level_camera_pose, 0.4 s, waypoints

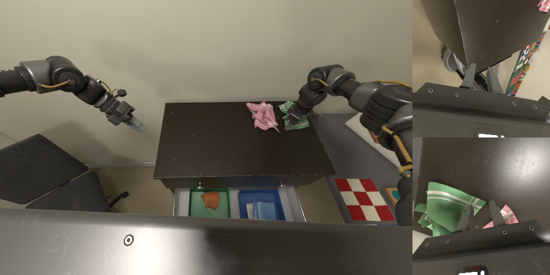R 421 635 484, 2 100 2, -70 3 -71, 35. L -262 517 376, 59 79 -18, 75 -61 -24, 26. Base. Camera 1050, 0 84 54, 100 0 0
R605659371502600502430503429035 L435629344559579482575439476026 B500500500

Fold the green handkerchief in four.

R605663371
